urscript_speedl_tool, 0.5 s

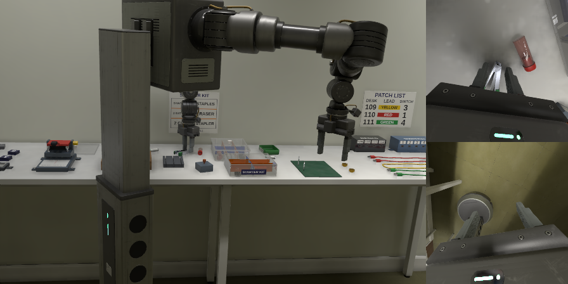R 408 397 1358, 0 100 0, 67 0 -74, 81. L -97 610 2061, 0 100 0, 71 0 -70, 37. Base. Camera 1431, 1 27 96, 100 -4 0

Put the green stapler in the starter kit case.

speedl(in_tool([0.000, 0.000, 0.000, 0.00, 0.00, 0.00]), a=5) # right
rq_move(67) # right
speedl(in_tool([0.001, 0.000, -0.001, 0.00, 0.00, 0.00]), a=5) # left
rq_move(255) # left
set_base([0.000, 0.000, 0.000])
